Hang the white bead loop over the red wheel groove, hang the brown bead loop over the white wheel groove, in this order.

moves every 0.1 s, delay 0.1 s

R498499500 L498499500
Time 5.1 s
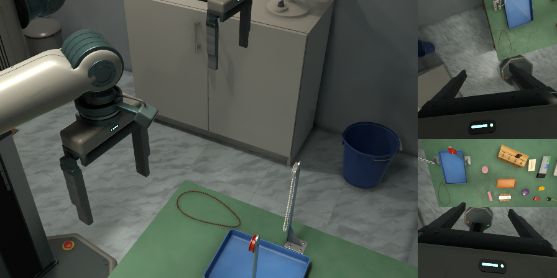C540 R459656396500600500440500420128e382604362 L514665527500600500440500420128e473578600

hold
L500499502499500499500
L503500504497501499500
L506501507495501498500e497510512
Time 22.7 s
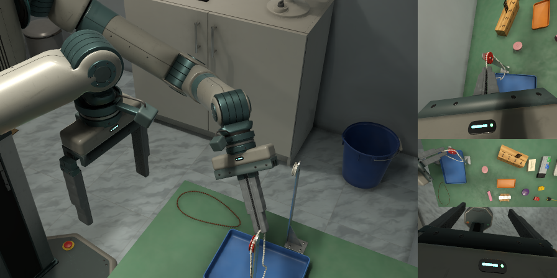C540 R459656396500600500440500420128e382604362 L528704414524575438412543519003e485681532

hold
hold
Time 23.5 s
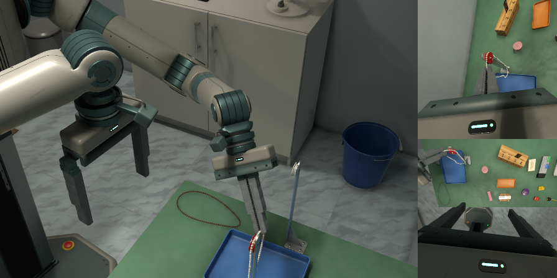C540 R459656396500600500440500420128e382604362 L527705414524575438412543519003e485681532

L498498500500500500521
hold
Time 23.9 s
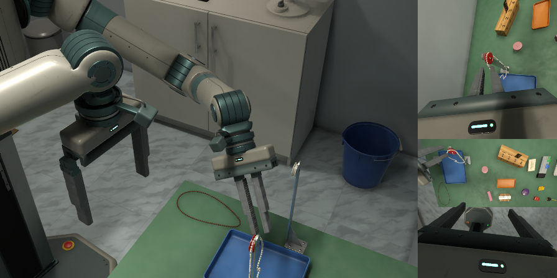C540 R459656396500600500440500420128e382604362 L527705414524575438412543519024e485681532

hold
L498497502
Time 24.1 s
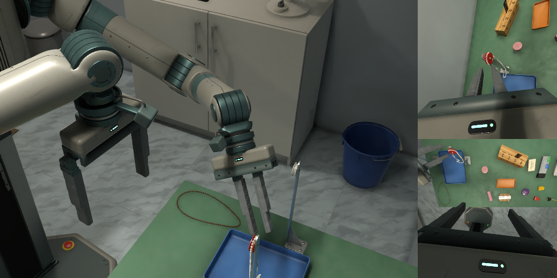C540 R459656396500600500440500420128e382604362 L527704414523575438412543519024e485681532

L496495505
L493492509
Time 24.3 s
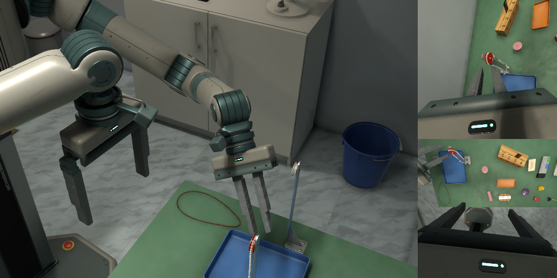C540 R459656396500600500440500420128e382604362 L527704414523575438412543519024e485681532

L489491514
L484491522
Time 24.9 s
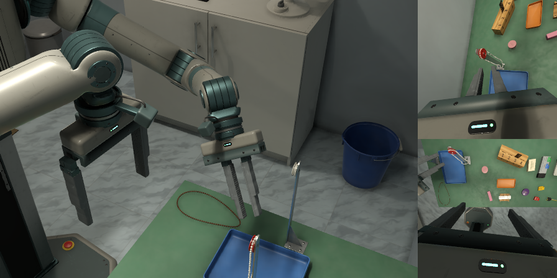C540 R459656396500600500440500420128e382604362 L520703427524577441410541516024e484683545

L496530550510483511500
L499532546510482512500
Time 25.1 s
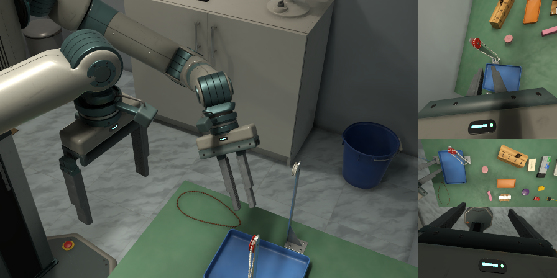C540 R459656396500600500440500420128e382604362 L520707436525581447407535510024e483684549

L500534543511482512500
L500534542511482512500
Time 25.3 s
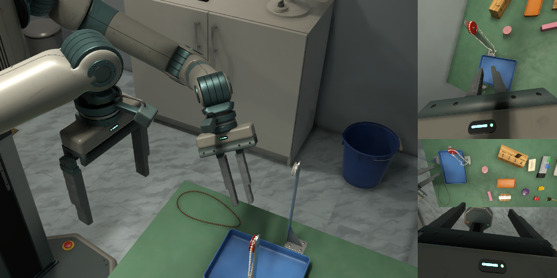C540 R459656396500600500440500420128e382604362 L520713443525585454404529502024e482685552

L500536542511482512500
L499537542510482511500
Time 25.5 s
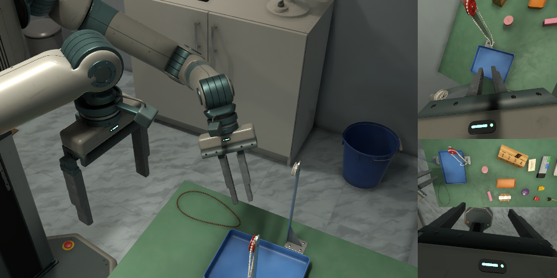C540 R459656396500600500440500420128e382604362 L520719450523590462403522493024e482686554

L498540543510482511500
L497543543511482511500
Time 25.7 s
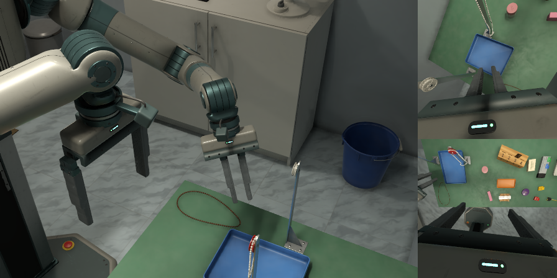C540 R459656396500600500440500420128e382604362 L520726457520593470403516484024e480687556

L497545542511482511500
L497548540511482511500
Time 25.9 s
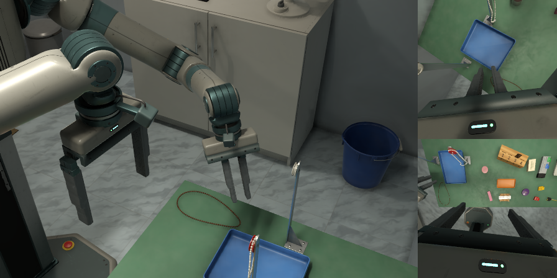C540 R459656396500600500440500420128e382604362 L520733465517596478404511474024e479689558

L496550538510482511500
L496551536510482511500
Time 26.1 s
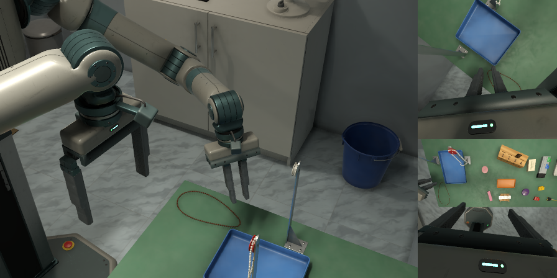C540 R459656396500600500440500420128e382604362 L520741472513598485407507465024e477691558

L496550533510483510500
L497543527509486509500
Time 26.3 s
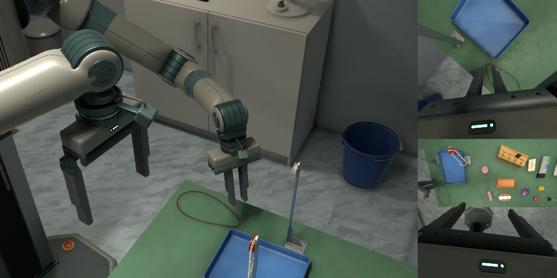C540 R459656396500600500440500420128e382604362 L520748476508599490409504458024e476692559

L497533520507489507500
L498519512
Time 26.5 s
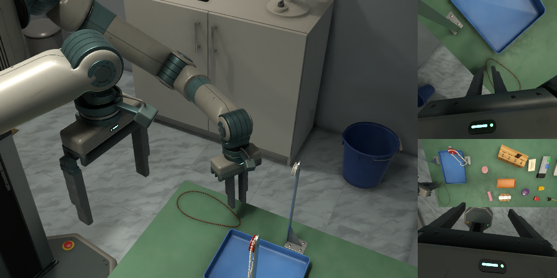C540 R459656396500600500440500420128e382604362 L519758482502600498414501448024e475694557

hold
hold
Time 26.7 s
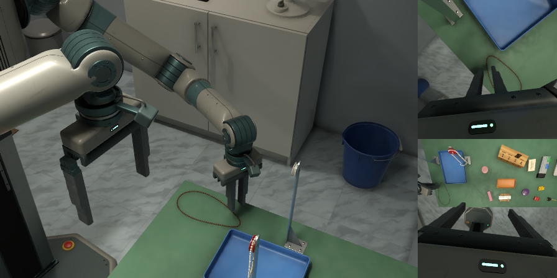C540 R459656396500600500440500420128e382604362 L519761484500600500416500445024e474695557

hold
hold
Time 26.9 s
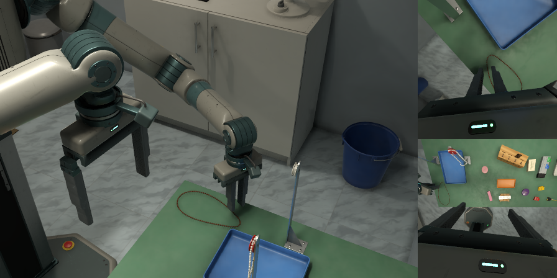C540 R459656396500600500440500420128e382604362 L519762484500600500416500445024e474695557

hold
L499508500
L498516500
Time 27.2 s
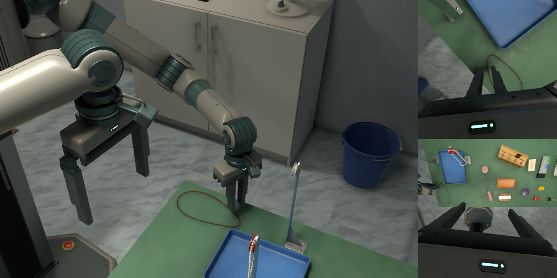C540 R459656396500600500440500420128e382604362 L519762484500600500416500445024e474695557

L497523500500501500500
L498522500
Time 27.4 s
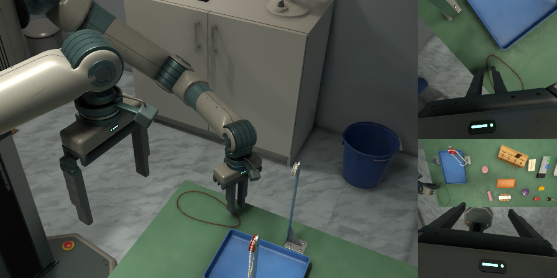C540 R459656396500600500440500420128e382604362 L519766484500600500416500445024e473696556

L498520500
L499515500
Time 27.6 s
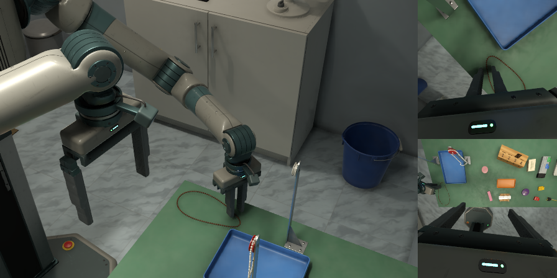C540 R459656396500600500440500420128e382604362 L519770484500600500416500446024e472697556

L498509500
L499504500
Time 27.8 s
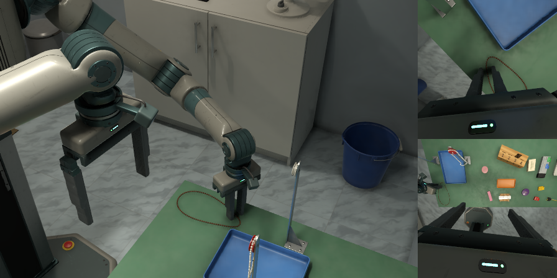C540 R459656396500600500440500420128e383604362 L519772484500600500416500446024e472698555

hold
hold
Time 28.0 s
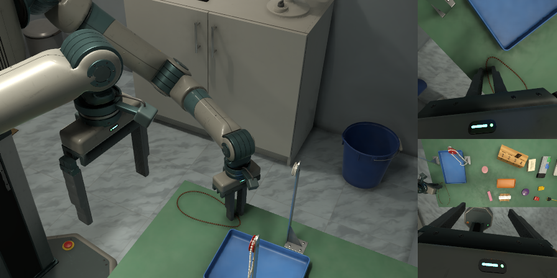C540 R459656396500600500440500420128e383604362 L519772484500600500416500446024e472698555

hold
L499501500500500500476
